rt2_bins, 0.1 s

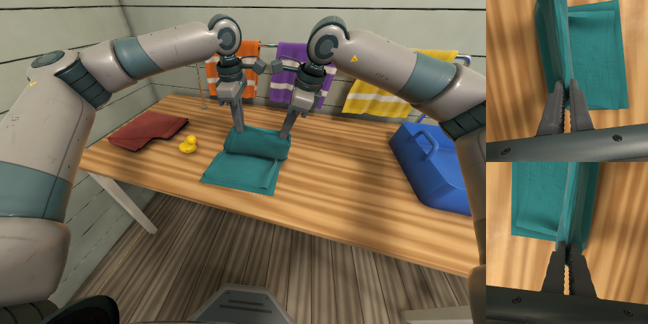R 585 -86 180, 13 15 -98, 97 -20 10, 7. L 613 60 180, 8 -13 -99, -98 19 -10, 8. Base. Head 5 45. Camera 131 9 492, 71 6 -71, 9 -100 0

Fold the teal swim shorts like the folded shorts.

0 129 128 127 128 129 128 243 129 128 127 128 128 128 247 129 128 128 128 128
